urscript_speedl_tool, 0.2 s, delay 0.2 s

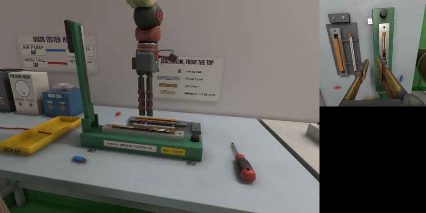R -37 171 554, 0 100 2, -19 2 -98, 28. Base. Camera 296, 1 29 96, 100 -3 0

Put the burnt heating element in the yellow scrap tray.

speedl(in_tool([-0.004, 0.018, 0.023, 0.00, 0.00, 0.00]), a=5)
rq_move(202)
set_base([0.000, 0.000, 0.00])
